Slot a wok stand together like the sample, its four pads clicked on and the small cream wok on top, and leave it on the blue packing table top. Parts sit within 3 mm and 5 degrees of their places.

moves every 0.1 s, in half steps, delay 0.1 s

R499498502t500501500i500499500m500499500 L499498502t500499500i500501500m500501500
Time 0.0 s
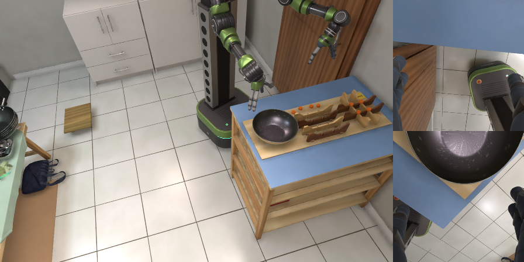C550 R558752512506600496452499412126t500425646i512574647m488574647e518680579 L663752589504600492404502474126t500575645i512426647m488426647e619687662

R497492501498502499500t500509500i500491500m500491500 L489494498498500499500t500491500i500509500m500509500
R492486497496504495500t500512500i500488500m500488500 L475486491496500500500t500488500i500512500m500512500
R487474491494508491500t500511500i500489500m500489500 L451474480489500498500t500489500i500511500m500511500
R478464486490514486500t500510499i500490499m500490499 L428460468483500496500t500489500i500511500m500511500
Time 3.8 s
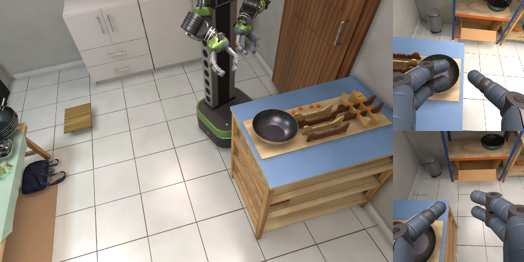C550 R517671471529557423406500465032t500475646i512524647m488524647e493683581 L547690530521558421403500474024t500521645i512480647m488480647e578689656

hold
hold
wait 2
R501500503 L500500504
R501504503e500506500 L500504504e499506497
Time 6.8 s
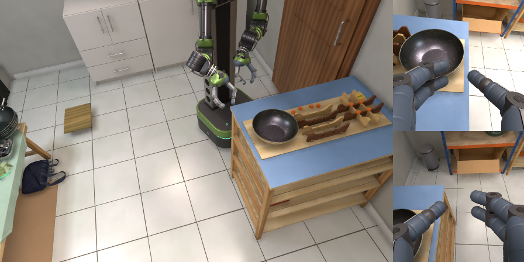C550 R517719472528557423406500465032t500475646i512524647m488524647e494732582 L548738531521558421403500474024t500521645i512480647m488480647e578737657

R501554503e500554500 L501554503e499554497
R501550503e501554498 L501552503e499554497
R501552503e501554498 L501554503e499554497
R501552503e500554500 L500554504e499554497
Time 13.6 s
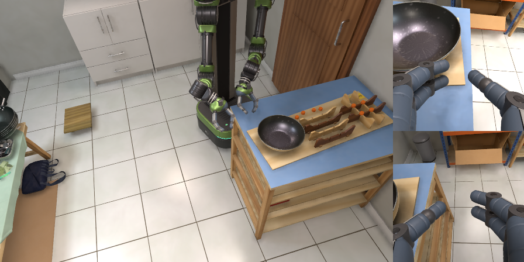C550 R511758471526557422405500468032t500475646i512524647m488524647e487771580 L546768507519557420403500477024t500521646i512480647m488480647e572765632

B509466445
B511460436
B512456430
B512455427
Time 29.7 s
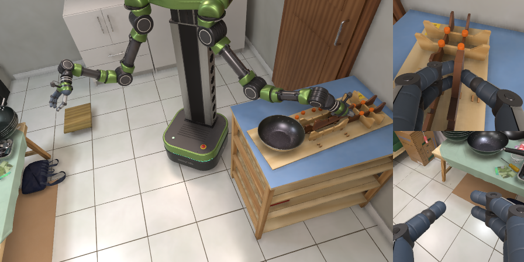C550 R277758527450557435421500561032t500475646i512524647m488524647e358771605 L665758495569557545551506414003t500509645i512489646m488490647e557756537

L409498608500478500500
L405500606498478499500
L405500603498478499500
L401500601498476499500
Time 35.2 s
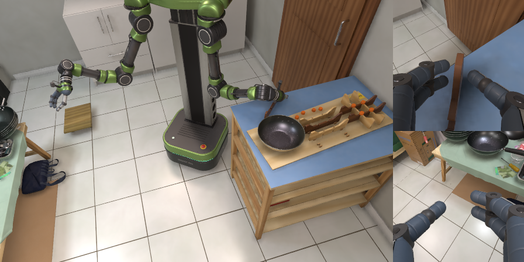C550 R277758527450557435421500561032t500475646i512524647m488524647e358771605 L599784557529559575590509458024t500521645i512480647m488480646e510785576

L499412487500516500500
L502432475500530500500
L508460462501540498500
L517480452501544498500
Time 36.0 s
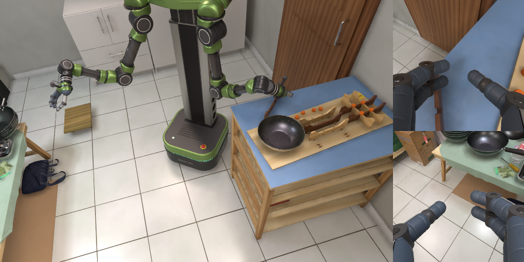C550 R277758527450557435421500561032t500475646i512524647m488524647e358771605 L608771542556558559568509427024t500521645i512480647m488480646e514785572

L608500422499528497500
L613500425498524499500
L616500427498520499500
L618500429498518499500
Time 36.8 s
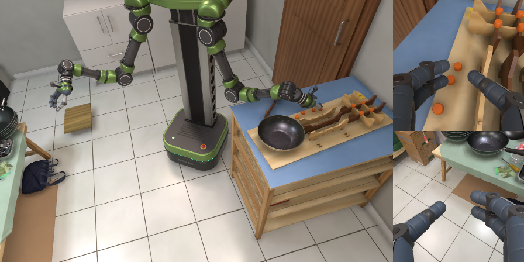C550 R277758527450557435421500561032t500475646i512524647m488524647e358771605 L646771517568557546551508414024t500521645i512480647m488480646e538775555

L611500439500510500500
L602500445
L580498457500506500500
L560498470498504499500
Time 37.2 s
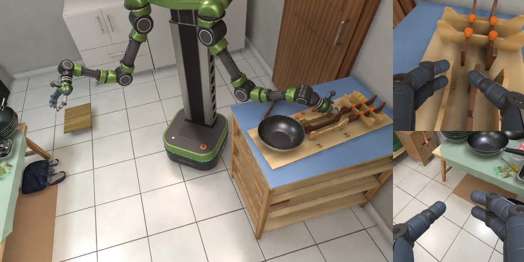C550 R277758527450557435421500561032t500475646i512524647m488524647e358771605 L663771507570557543547508412024t500521645i512480647m488480646e550766547

L534498484
hold
hold
hold
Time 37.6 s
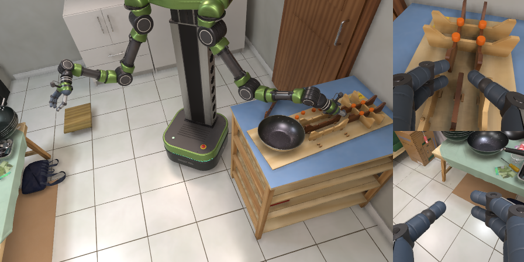C550 R277758527450557435421500561032t500475646i512524647m488524647e358771605 L668771505571557542546508412024t500521645i512480647m488480646e553763545

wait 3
L498498503
hold
hold
L499498502
hold
hold
L499512502
L499526502
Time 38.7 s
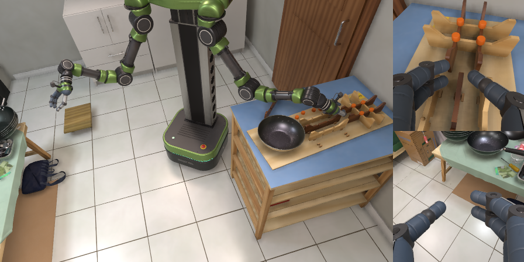C550 R277758527450557435421500561032t500475646i512524647m488524647e358771605 L667771505571557542546507412024t500521645i512480647m488480646e553764546

L499544502
L500552500500502500500
L500552500
L499548502
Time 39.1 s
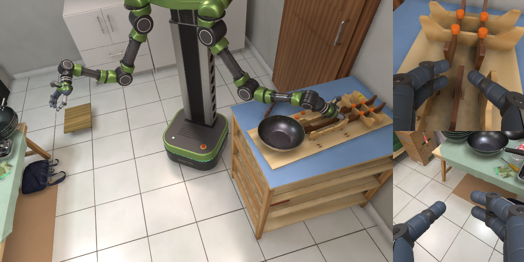C550 R277758527450557435421500561032t500475646i512524647m488524647e358771605 L667779504571557542546508411024t500521645i512480647m488480646e552765547

L499542502
L498534503
L499522502
hold
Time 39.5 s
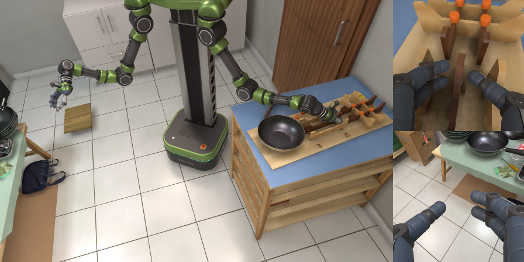C550 R277758527450557435421500561032t500475646i512524647m488524647e358771605 L667786505571557542546508411024t500521645i512480647m488480646e551766547

hold
Lt500496500i500504500m500504500
Lt500495500i500505500
Li500505500m500505500
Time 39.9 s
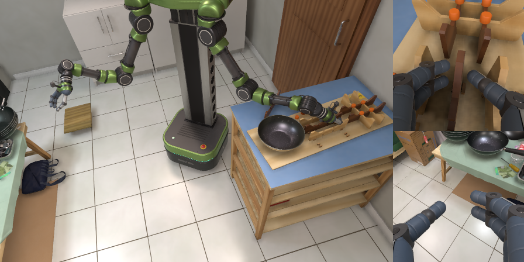C550 R277758527450557435421500561032t500475646i512524647m488524647e358771605 L667786504571557541546508411019t500518645i512483647m488482646e551766547

Lt500495500i500505500m500505500
Lt500495500i500505500m500505500
Lt500495500i500505500m500505500
Lt500495500i500505500m500505500
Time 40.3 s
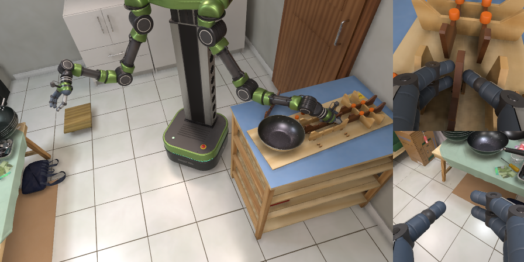C550 R277758527450557435421500561032t500475646i512524647m488524647e358771605 L667786504571557541546508411008t500513646i512488647m488487646e551766547

Lt500500499i500503500m500505500
Lt500499499i500502499m500500499
Lt500489495i500509496m500507497
Lt500479490i500515493m500513494
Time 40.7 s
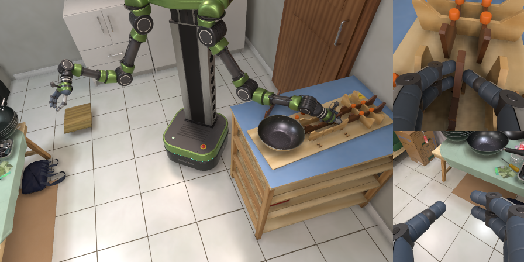C550 R277758527450557435421500561032t500475646i512524647m488524647e358771605 L667786504571557541546508411006t500512645i512490647m488489646e551766547

Lt500474485i500520490m500519491
Lt500475486
Lt500477487
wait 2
L499478502
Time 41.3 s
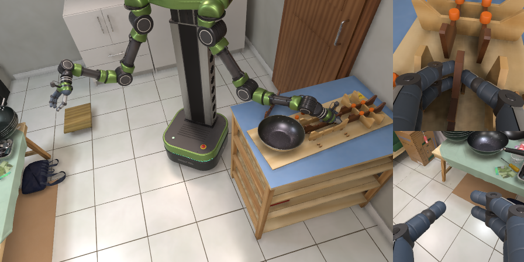C550 R277758527450557435421500561032t500475646i512524647m488524647e358771605 L667786504571557541546508411003t500510644i512490647m488490646e551766547

L499456502
L501422503
L501396503
L498374503
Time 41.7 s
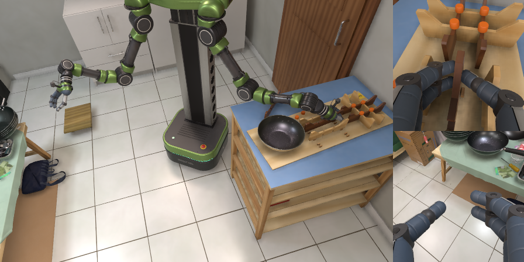C550 R277758527450557435421500561032t500475646i512524647m488524647e358771605 L667776504571557541546508411003t500510644i512490646m488490646e552765546

L493366507
L471376522500496500500
L446400543499492502500
L417436563499490502500
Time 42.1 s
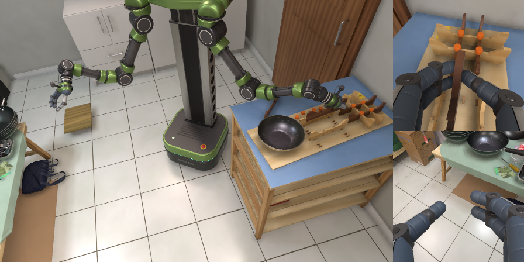C550 R277758527450557435421500561032t500475646i512524647m488524647e358771605 L664756507571557542547507412003t500510644i512490646m488490646e554762545

L400468578500488500500
L388490585500484500500
L386498588502482501500
L386500588502480501500
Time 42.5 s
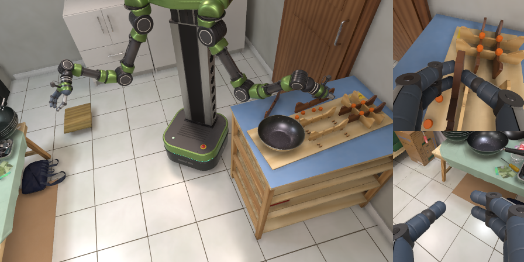C550 R277758527450557435421500561032t500475646i512524647m488524647e358771605 L647752520568557547553507415003t500510644i512490646m488490646e545771550

L386500588502478501500
L386500588500474500500
L386500588500472500500
L386502588499470502500
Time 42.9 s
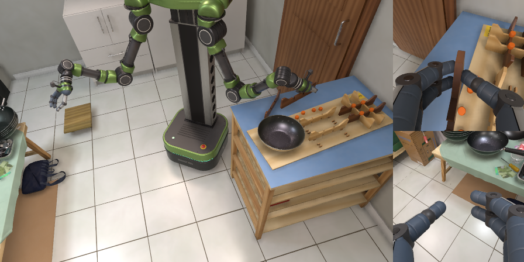C550 R277758527450557435421500561032t500475646i512524647m488524647e358771605 L628752534561557555563507423003t500510644i512490646m488490646e534778557

L387502586501468503500
L387502586502466501500
L387500586502464501500t500478488i500520490m500519490
L389500587502462501500
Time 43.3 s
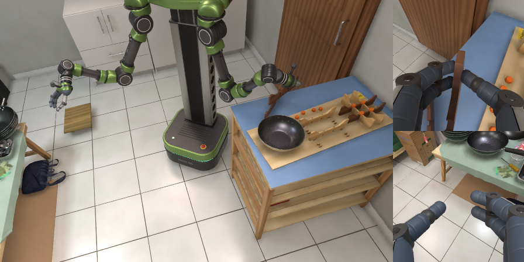C550 R277758527450557435421500561032t500475646i512524647m488524647e358771605 L609752548551557565575507435003t500510644i512490646m488490646e524782563

L389502587502460501500
L395512582502460501500
L404526574500464500500
L431548555500472500500
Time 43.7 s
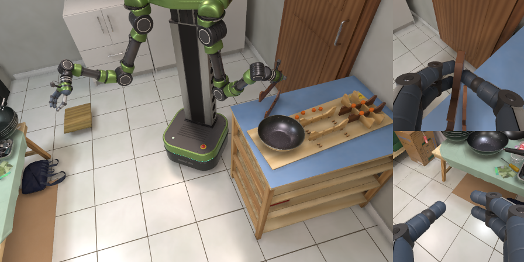C550 R277758527450557435421500561032t500475646i512524647m488524647e358771605 L591753562536557574587508452003t500510644i512490646m488490646e515784570

L458566535
L482580517
L493584507501496503500
L498584503
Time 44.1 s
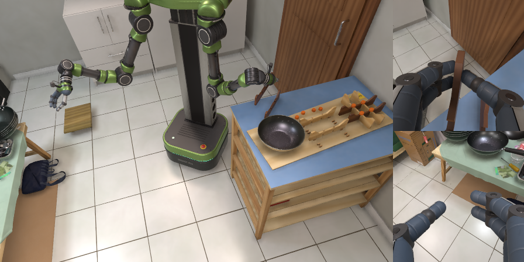C550 R277758527450557435421500561032t500475646i512524647m488524647e358771605 L585765566530556577591508458003t500510644i512490646m488490646e506785579

L501582503
L502572501
L502558501
L502536501
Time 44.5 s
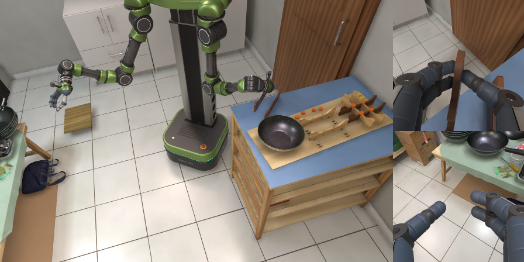C550 R277758527450557435421500561032t500475646i512524647m488524647e358771605 L585777566530556577591508459003t500510644i512490646m488490646e501785585

L502520501
hold
L502502501
hold
